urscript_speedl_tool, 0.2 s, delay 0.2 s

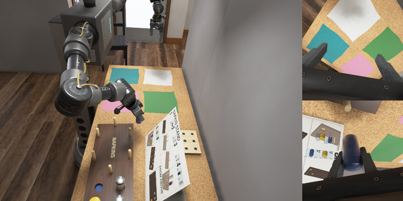R -13 756 742, 35 91 23, -54 -1 84, 35. L 69 552 1387, 0 100 0, 53 0 -85, 110. Base. Camera 934, 4 65 76, 100 -6 0

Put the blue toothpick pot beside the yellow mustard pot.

speedl(in_tool([0.146, -0.096, -0.068, 0.00, 0.00, 0.00]), a=5) # right
rq_move(196) # right
speedl(in_tool([0.000, 0.000, 0.000, 0.00, 0.00, 0.00]), a=5) # left
rq_move(0) # left
set_base([0.000, 0.000, 0.00])
